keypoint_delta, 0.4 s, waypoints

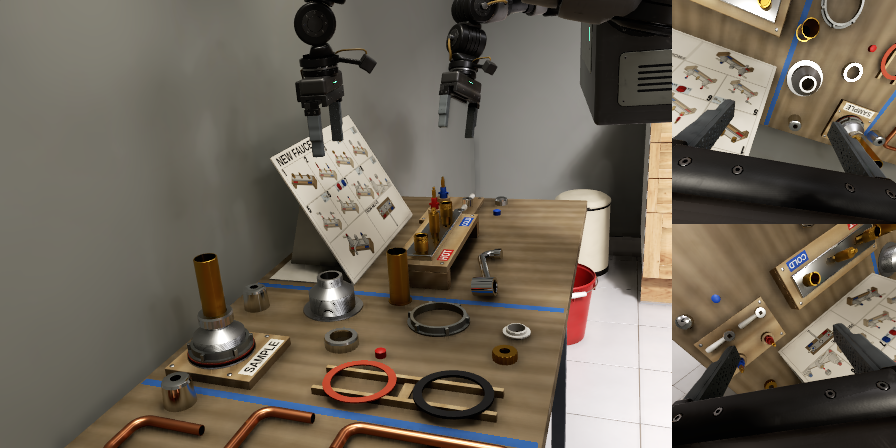R 254 327 1545, -21 91 -37, -62 -41 -67, 110. L -40 251 1179, 0 100 0, -28 0 -96, 110. Base. Camera 553, -3 33 94, 99 10 0

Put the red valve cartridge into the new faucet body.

R442493448513496533547522495 L500500500 B500500500
